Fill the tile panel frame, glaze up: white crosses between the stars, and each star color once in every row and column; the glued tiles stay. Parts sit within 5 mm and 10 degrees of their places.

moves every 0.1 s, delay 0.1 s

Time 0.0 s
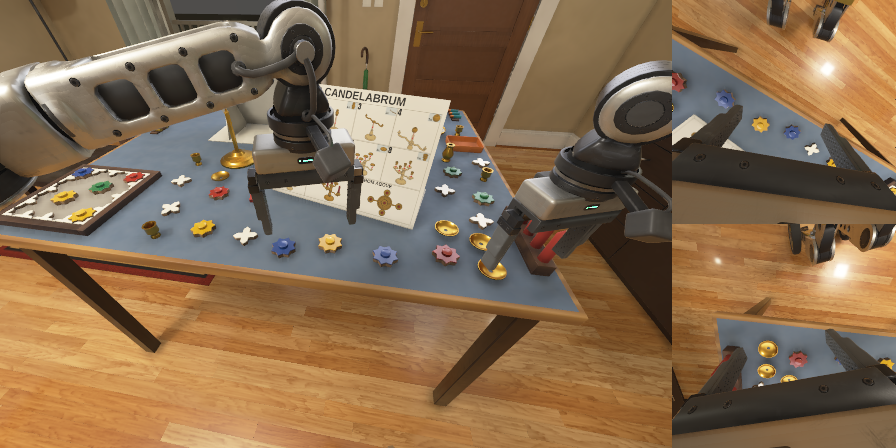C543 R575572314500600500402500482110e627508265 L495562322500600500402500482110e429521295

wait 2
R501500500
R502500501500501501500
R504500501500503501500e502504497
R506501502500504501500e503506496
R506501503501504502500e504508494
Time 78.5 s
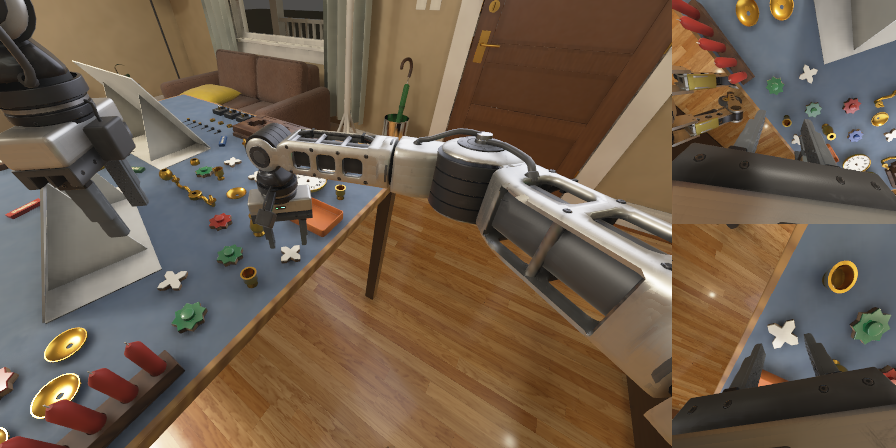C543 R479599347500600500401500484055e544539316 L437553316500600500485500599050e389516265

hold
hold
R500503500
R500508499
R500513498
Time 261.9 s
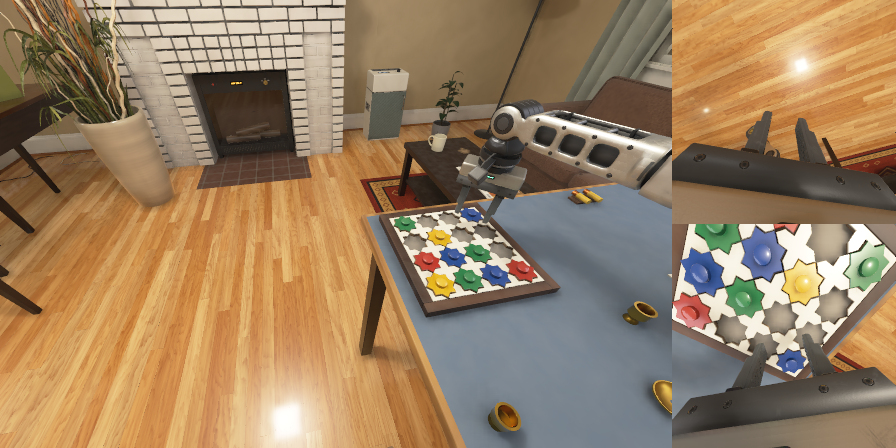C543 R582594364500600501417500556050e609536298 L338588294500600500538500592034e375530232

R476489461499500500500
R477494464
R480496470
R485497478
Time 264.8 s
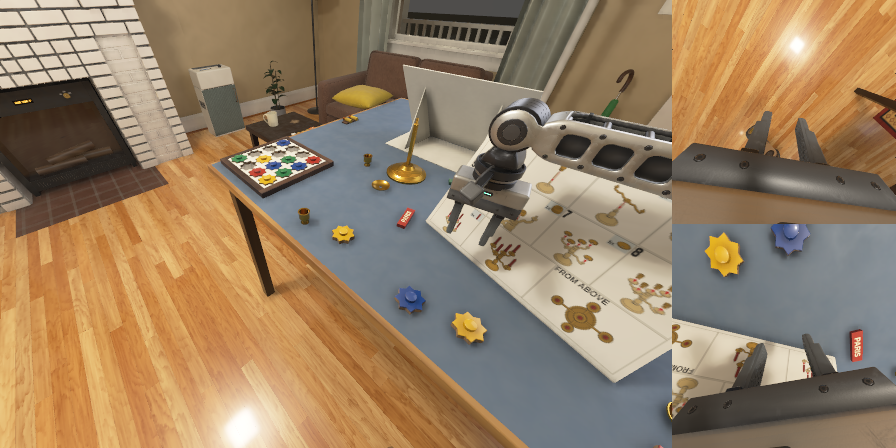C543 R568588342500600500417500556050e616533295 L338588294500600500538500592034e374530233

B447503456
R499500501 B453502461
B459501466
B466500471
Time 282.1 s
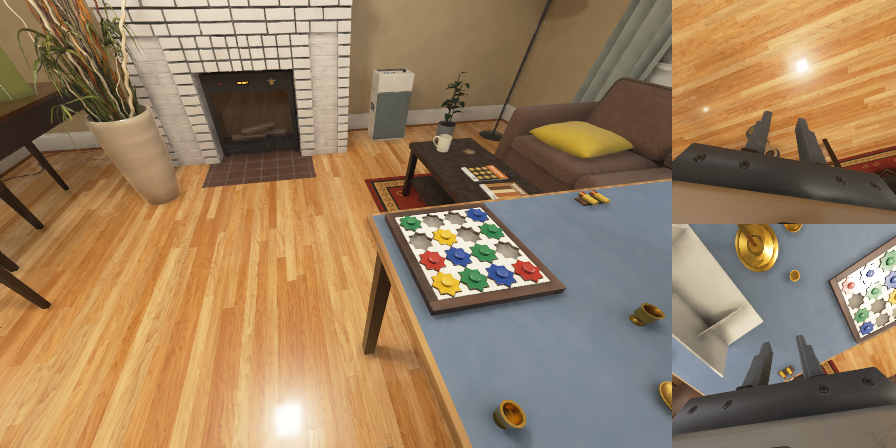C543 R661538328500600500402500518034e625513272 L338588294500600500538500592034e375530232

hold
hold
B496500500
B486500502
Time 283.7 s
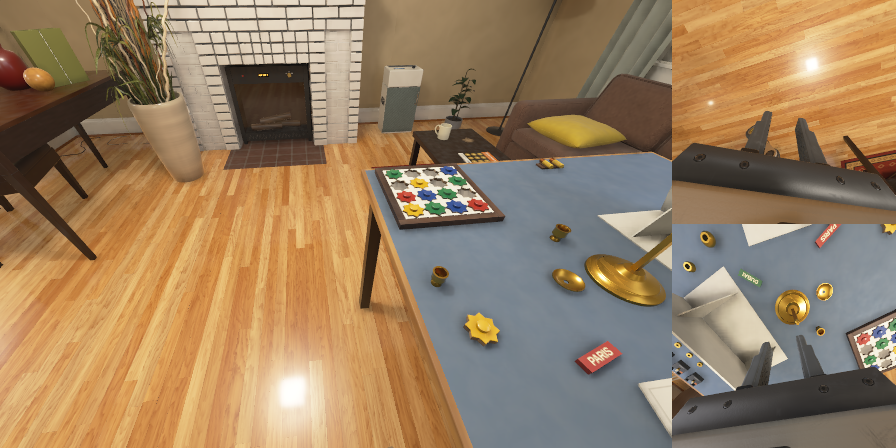C543 R661537328500600500402500518034e625512275 L338588294500600500538500592034e375530234

B482500503
B493500500
B495500491
B490500478
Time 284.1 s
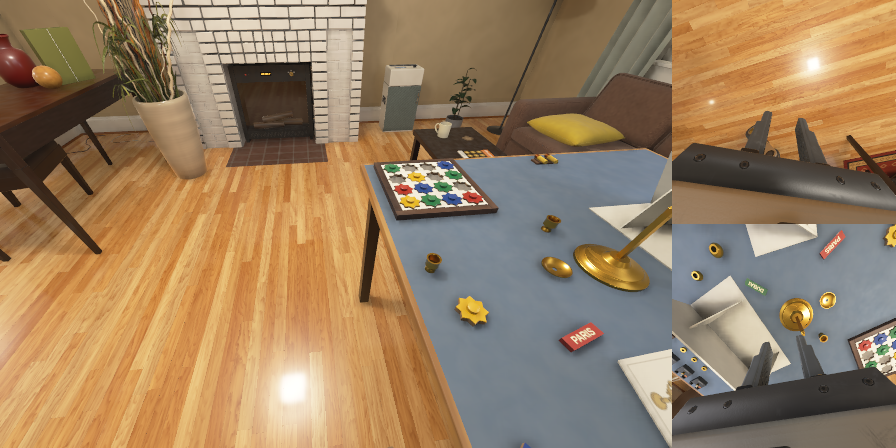C543 R661537328500600500402500518034e625512273 L338588294500600500538500592034e375530231

R501500498 L501499500 B482500465
B475501452
R501500498 L501499501 B469502442
B465502434
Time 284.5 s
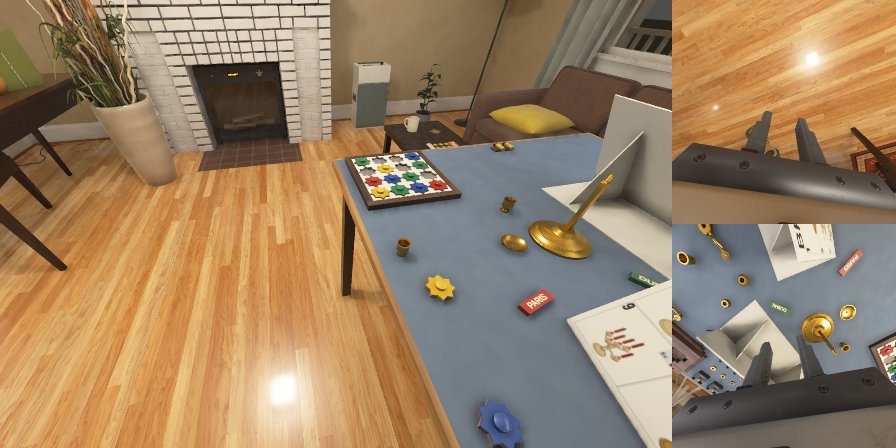C543 R661537328500600500402500518034e624512277 L338588294500600500538500592034e375530230

L500500500 B463502430
R501500499 B463502428
B464502429
B466502433
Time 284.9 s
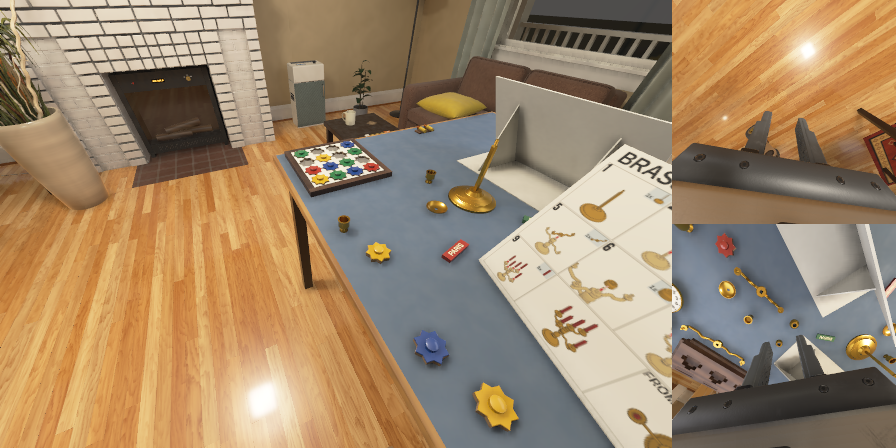C543 R662537327500600500402500518034e623512278 L338588294500600500538500592034e374530231

B470502441
R499499501 B475502451
R498500502 B481501462
L499500500 B488500475
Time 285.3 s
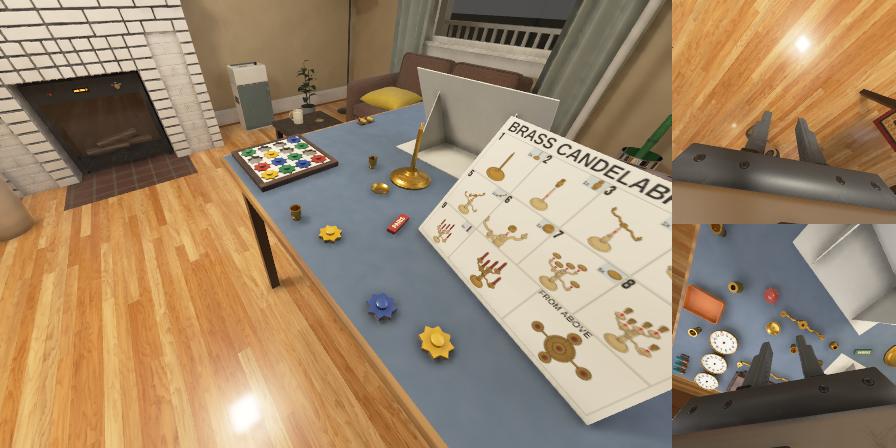C543 R661537327500600501402500518034e624512275 L338588294500600500538500592034e375530232

R499500502 L499500499 B495500489
R499500503
L499501499
hold
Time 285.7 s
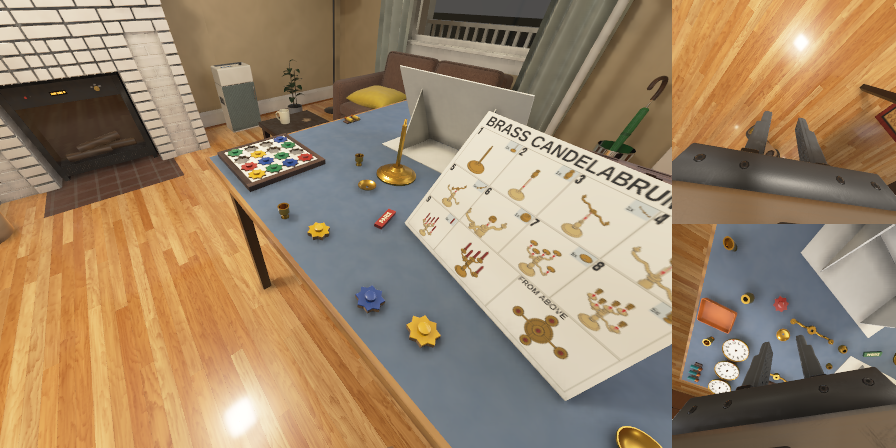C543 R661537328500600500402500518034e625512273 L338588294500600500538500592034e375530232

hold
hold
hold
R500506500500500500503
R500515499
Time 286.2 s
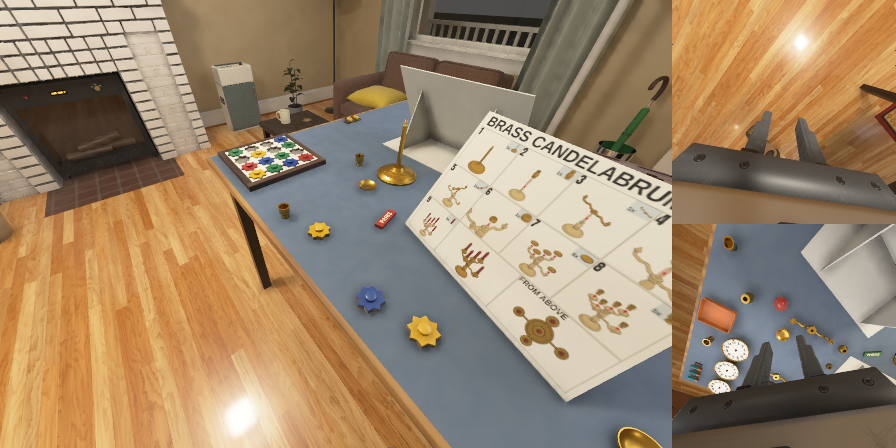C543 R661537328500600500402500518034e625512273 L338588294500600500538500592034e375530232

R501526498
R501535498
R501543498
R501547498
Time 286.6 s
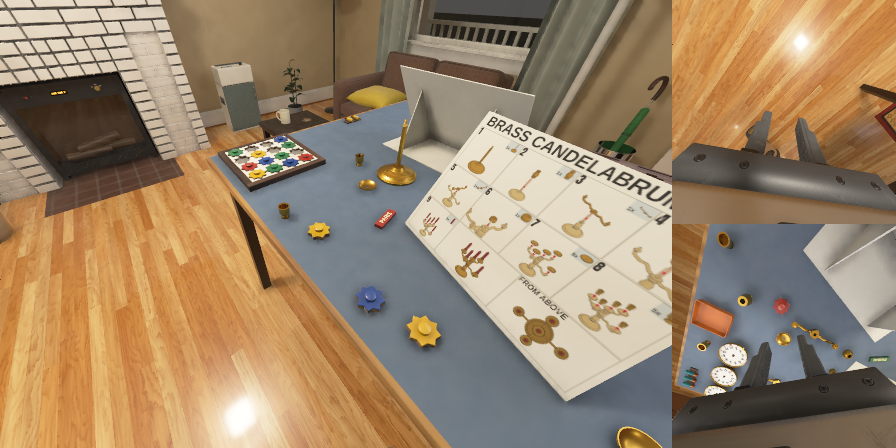C543 R661548327500600500402500518037e628519269 L338588294500600500538500592034e375530232

R502549497
R501549497
R501549497
R501548497
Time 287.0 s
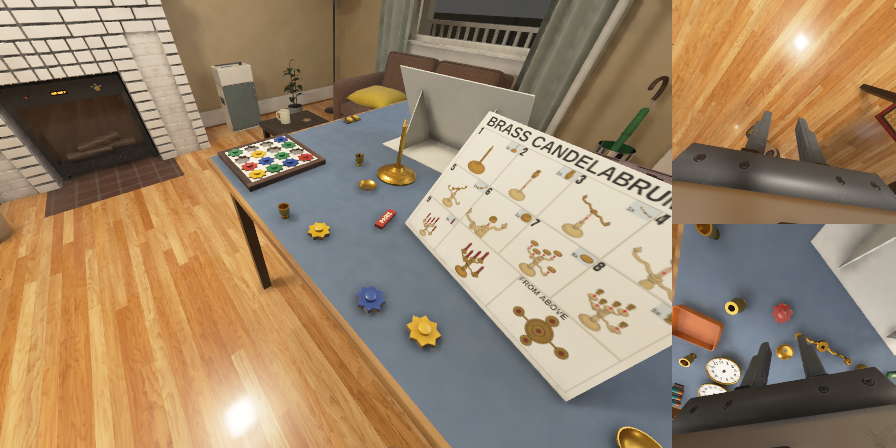C543 R662570326500600500402500518037e631528262 L338588294500600500538500592034e375530232

R501545498
R501541498
R501534499
R501527499
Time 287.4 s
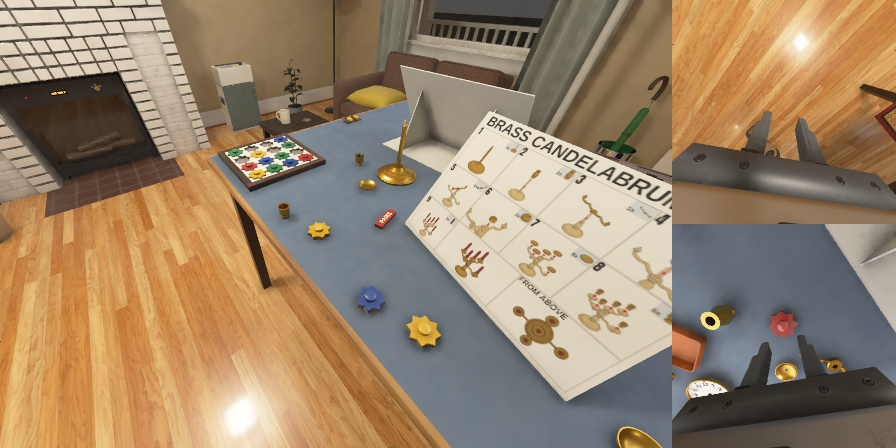C543 R662590325500600500402500518037e631531260 L338588294500600500538500592034e375530232

R500519500
R500512500
R500506500
hold
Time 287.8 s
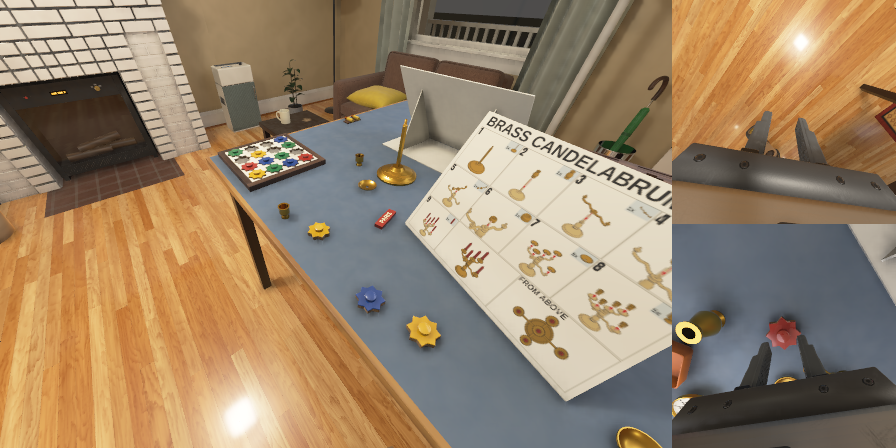C543 R663599325500600500402500518037e631531261 L338588294500600500538500592034e375530232

hold
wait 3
R500500501
hold
hold
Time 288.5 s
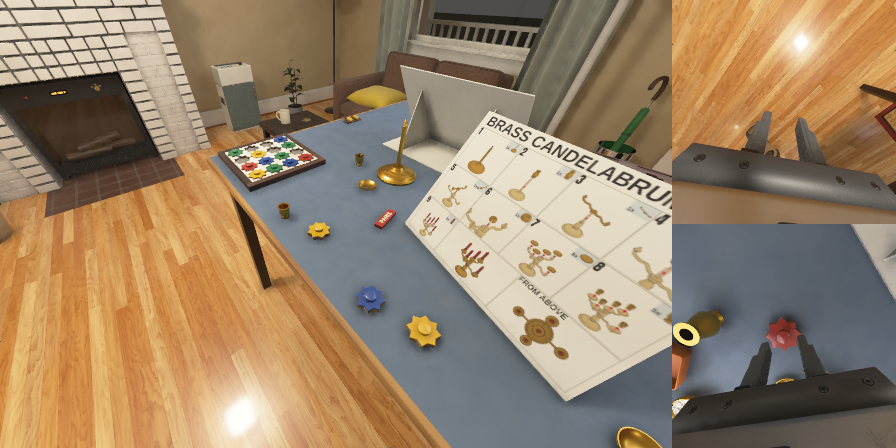C543 R663600325500600500402500518037e631531261 L338588294500600500538500592034e375530232

hold
R500503500
R500506500
R500510501
R500512501
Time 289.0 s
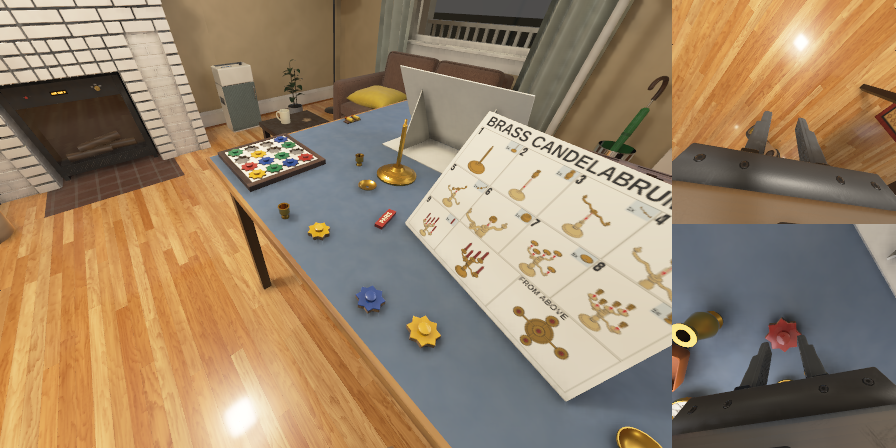C543 R663601325500600500402500518037e631531262 L338588294500600500538500592034e375530232

R500512500
R501509499
R500505500
R499503501
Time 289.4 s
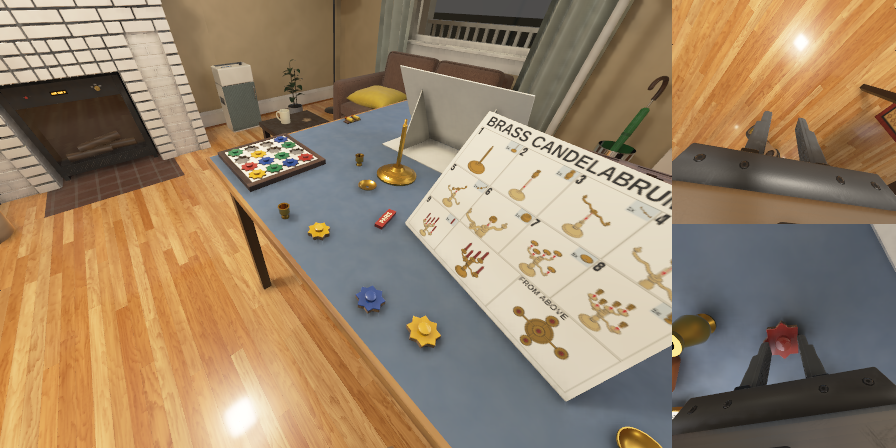C543 R663605325500600500402500518037e630531264 L338588294500600500538500592034e375530232

hold
hold
R501500499500500500463
hold
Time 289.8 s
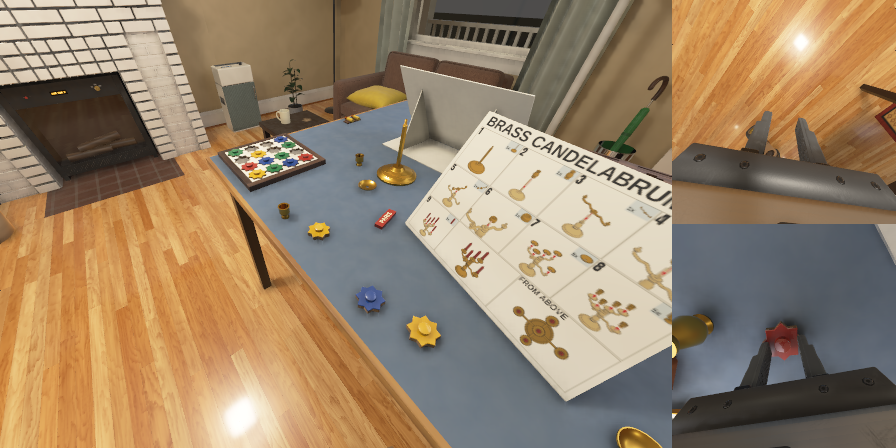C543 R663607325500600500402500518037e630531264 L338588294500600500538500592034e375530232

R500500500
hold
hold
hold
R500492500
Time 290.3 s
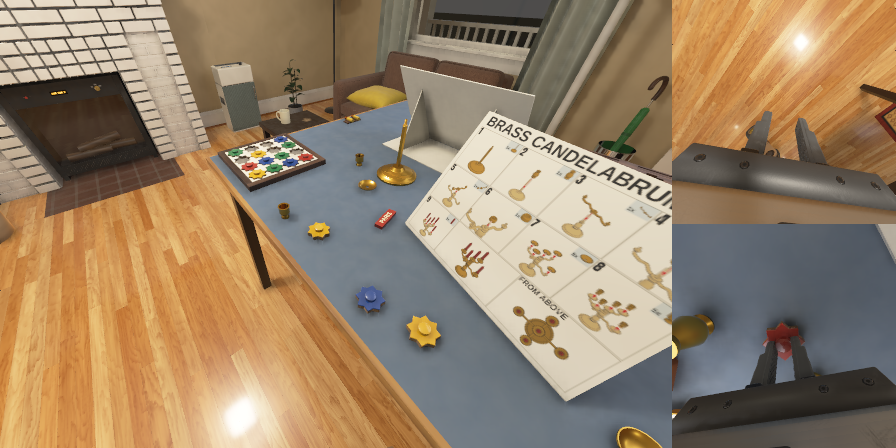C543 R663607325500600500402500518020e630531264 L338588294500600500538500592034e375530232

R500483500
R499471500500501500500
R500460500500502500500
R499452501500502500500
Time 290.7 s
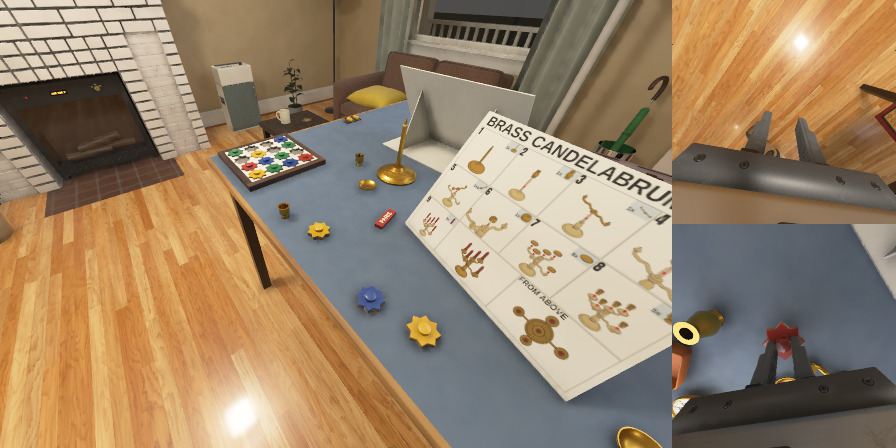C543 R663597325500600501402500519020e631531261 L338588294500600500538500592034e375530232

R499449500499502500500
R498447501499502500500
R498447502499502500500
R497447503499502500500
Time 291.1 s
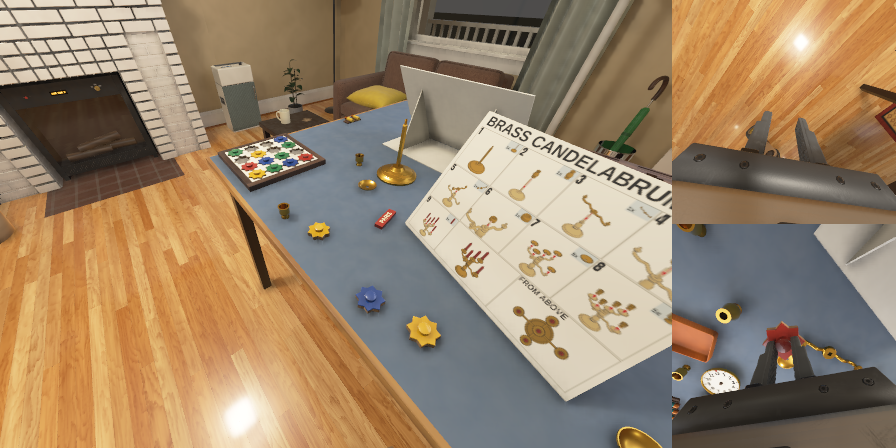C543 R662577326500600500402500522020e631530260 L338588294500600500538500592034e375530232

R496447504500502500500
R494447505500502500500
R493449505
R492454507499501500500e489471516
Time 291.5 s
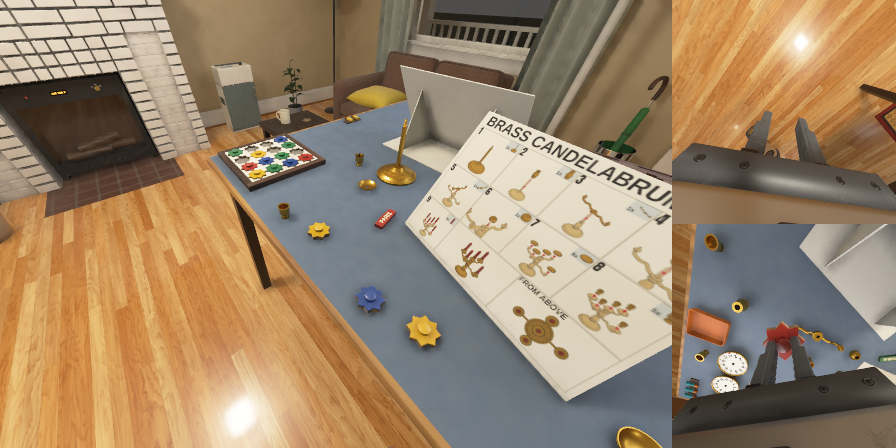C543 R661553327500600500403500525020e629524267 L338588294500600500538500592034e375530232

R491458508499502500500e487464513
R488457510500503500500e484461514
R482459515e479462518
R474468522500502499500e478469520
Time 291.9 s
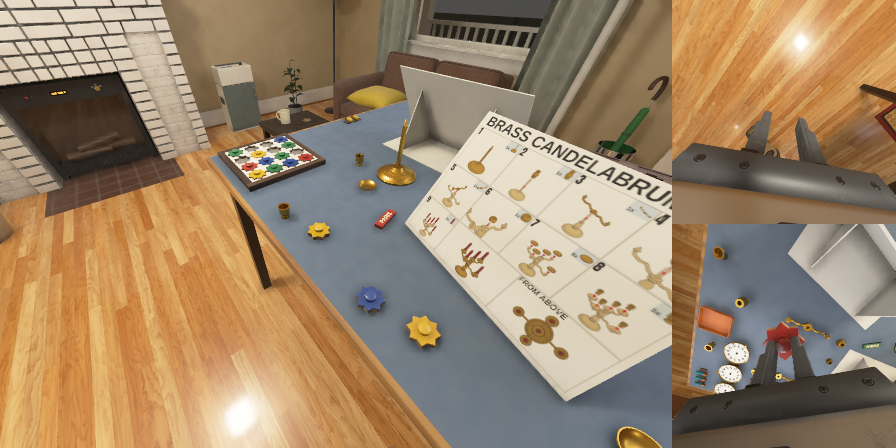C543 R655532331499600500404500528020e624509274 L338588294500600500538500592034e375530232

R465482530500502499500
R460494533500502500500
R458500532500502501500
R456500528501502501500
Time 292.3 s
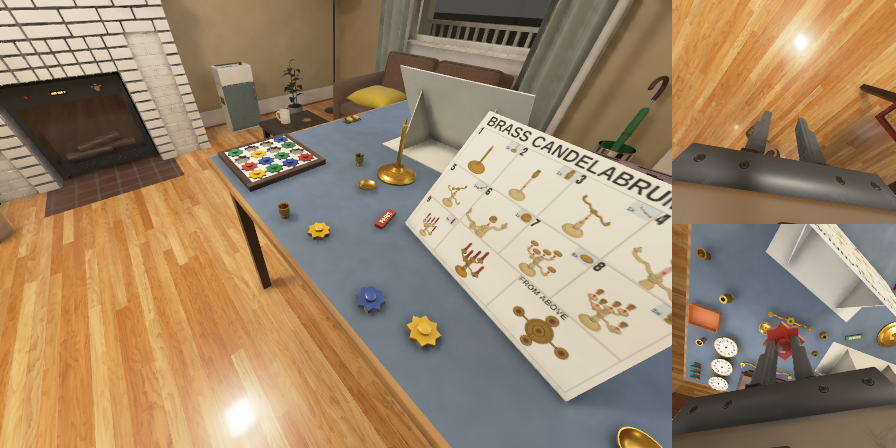C543 R640525344500600499405501531020e615500283 L338588294500600500538500592034e375530232

R453500524501502500500
R450500518500502500500e492495506
R448500512500502501500e495494502
R448499504500502501500
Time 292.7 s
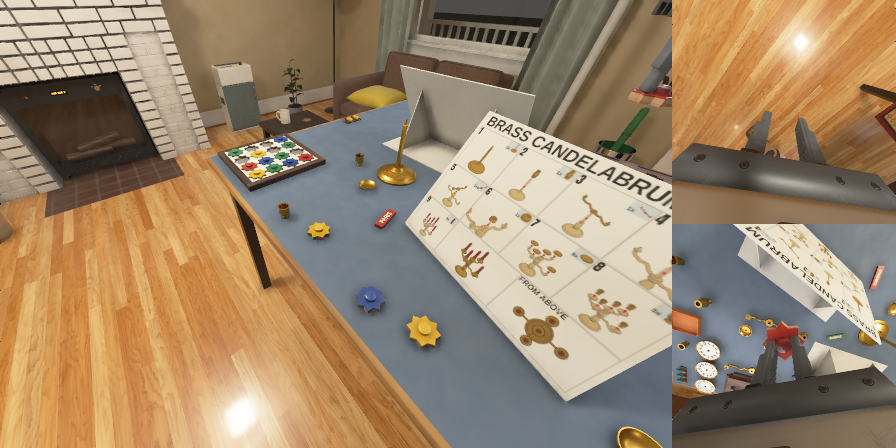C543 R618525354501600499406501534020e610498288 L338588294500600500538500592034e375530232

R448499497500502501500
R448499491500502501500
R449499485500502501500e502497494
R451502482500502500500e502496494
